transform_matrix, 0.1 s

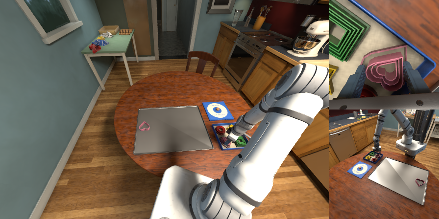R 477 -136 788, 0 0 -100, -90 43 0, 58. Base. Camera -2 176 1517, 62 22 -75, 33 -94 0
matrix: -0.430 -0.903 -0.001 0.477 -0.903 0.430 -0.005 -0.136 0.004 -0.001 -1.000 0.788; gripper: 0.058
base: 0.000 0.000 0.000

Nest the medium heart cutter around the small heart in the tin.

matrix: -0.430 -0.903 0.000 0.477 -0.903 0.430 -0.005 -0.136 0.005 -0.002 -1.000 0.782; gripper: 0.073
